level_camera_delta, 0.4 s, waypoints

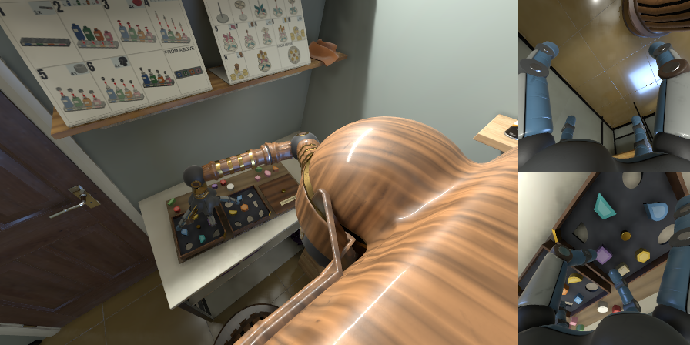R -227 781 444, 0 100 0, -47 0 88, 40, tips 0 -31 179, 140 0 163, 0 29 179, -142 0 160. L -457 592 -491, 0 100 0, 68 0 73, 195, tips 0 110 179, 110 0 179, 0 -110 179, -110 0 179. Base. Head -47 47. Camera 855, 0 73 68, 100 0 0

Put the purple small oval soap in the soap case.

R484493643500514500503t500500500i506500495m500502500r497500498 L500500500500500500500 B500500500 E500500
